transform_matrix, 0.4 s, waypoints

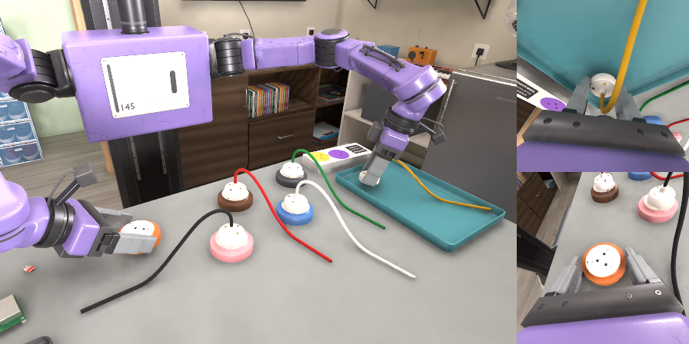R 510 -151 21, -23 78 -58, 96 28 0, 74. L 552 364 34, -18 -17 -97, 70 -71 0, 44. Camera 1005 -191 405, -76 43 -49, 48 88 3
right matrix: -0.161 0.960 -0.231 0.510 0.555 0.282 0.783 -0.151 0.816 -0.002 -0.577 0.021; gripper: 0.074
left matrix: 0.690 0.700 -0.185 0.552 0.677 -0.715 -0.175 0.364 -0.254 -0.005 -0.967 0.034; gripper: 0.044

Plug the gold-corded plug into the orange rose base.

right matrix: -0.160 0.960 -0.231 0.510 0.556 0.282 0.782 -0.152 0.816 -0.003 -0.578 0.022; gripper: 0.064
left matrix: 0.690 0.700 -0.184 0.552 0.677 -0.714 -0.178 0.364 -0.256 -0.001 -0.967 0.040; gripper: 0.034
